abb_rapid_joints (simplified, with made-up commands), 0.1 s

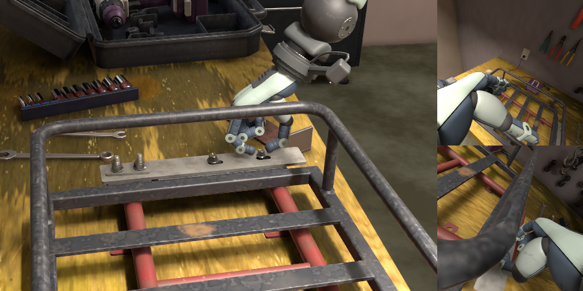R joints 141 -4 18 114 25 3 46, 525 -140 976, 3 21 -98, 84 -54 -9, 6, tips 13 26 90, 15 51 92, 6 38 53, -8 36 48. L joints 158 49 66 103 57 -16 30, 517 160 1351, 33 -78 -53, -86 -48 17, 81, tips 13 10 103, 18 -89 104, 3 -89 105, -11 -90 102. Torso joints 756. Camera 1046 505 1470, -50 -71 -50, -83 56 2
T_ROB_R: MoveAbsJ [140.8,-4.0,17.6,113.7,24.6,2.6,45.7], v10, fine, tool0;
T_ROB_R: g_MoveTo 5.9;
T_ROB_R: Set_thumb [13.3,25.8,90.5];
T_ROB_R: Set_index [15.1,50.9,92.4];
T_ROB_R: Set_middle [5.8,37.5,53.5];
T_ROB_R: Set_ring [-8.2,36.1,47.8];
T_ROB_L: MoveAbsJ [157.7,48.8,65.6,102.6,56.7,-15.5,30.5], v10, fine, tool0;
T_ROB_L: g_MoveTo 80.6;
T_ROB_L: Set_thumb [12.6,10.3,103.3];
T_ROB_L: Set_index [17.8,-89.0,104.3];
T_ROB_L: Set_middle [3.3,-89.5,105.3];
T_ROB_L: Set_ring [-10.6,-90.1,102.1];
Set_torso [756.4];

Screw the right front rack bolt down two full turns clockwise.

T_ROB_R: MoveAbsJ [141.1,-1.5,16.1,114.5,20.4,5.0,37.7], v100, fine, tool0;
T_ROB_R: g_MoveTo 10.8;
T_ROB_R: Set_thumb [14.3,23.7,90.5];
T_ROB_R: Set_index [14.8,56.0,92.3];
T_ROB_R: Set_middle [5.8,37.8,57.9];
T_ROB_R: Set_ring [-8.3,35.4,51.4];
T_ROB_L: MoveAbsJ [157.7,48.7,65.7,102.7,56.7,-15.5,30.6], v10, fine, tool0;
